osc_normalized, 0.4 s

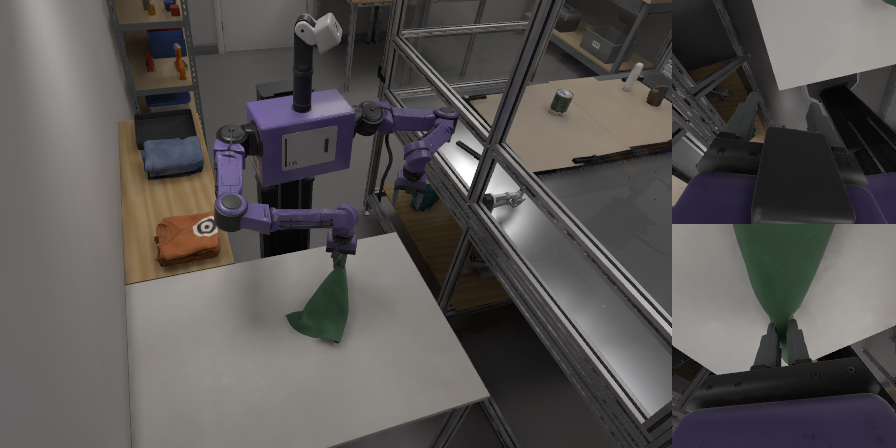R 443 -10 114, 0 0 -100, -46 -89 0, 14. L 361 271 230, 0 0 -100, -50 -87 0, 71. Base. Camera 1357 -528 1329, -63 34 -70, 41 91 7

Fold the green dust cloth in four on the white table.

[-0.220, 0.111, -0.171, 0.000, 0.000, 0.000, 0.85, 0.000, 0.000, 0.000, 0.000, 0.000, 0.000, -0.50, 0.000, 0.000, 0.000]
